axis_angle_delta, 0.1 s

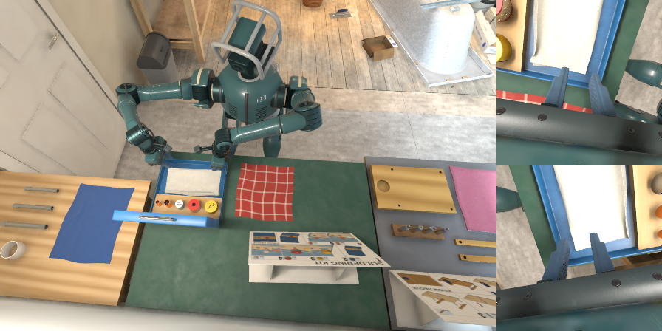R 407 -301 959, -2 26 -97, 100 5 0, 30. L 395 -102 961, 2 -27 -96, -100 -6 -1, 30. Base. Camera 848 110 1899, -44 -7 -89, -13 99 -1

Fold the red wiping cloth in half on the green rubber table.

right position: 0.8 4.3 1.5; rotation: -0.80 -0.60 0.08 0.1; gripper: 3.1
left position: 0.9 4.5 1.5; rotation: 0.00 0.89 -0.45 0.1; gripper: 3.2
